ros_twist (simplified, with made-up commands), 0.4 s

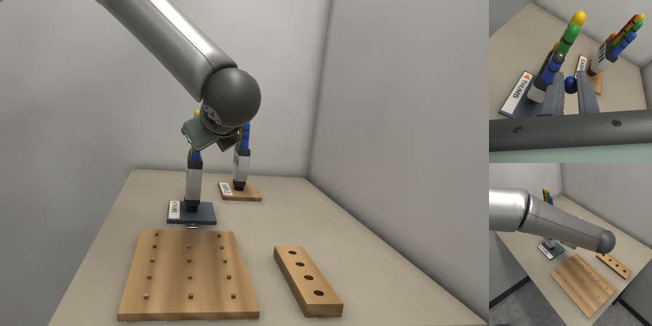R 627 18 182, -4 93 -37, 82 25 52, 14. Base. Camera 577 -678 281, 17 96 -20, 98 -15 10

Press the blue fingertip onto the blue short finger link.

twist: {linear: {x: -0.032, y: 0.035, z: 0.060}, angular: {x: 0.57, y: 0.84, z: -0.60}}
gripper: {position: 0.000}
cmd_vel: {linear: {x: 0.000, y: 0.000}, angular: {z: 0.000}}
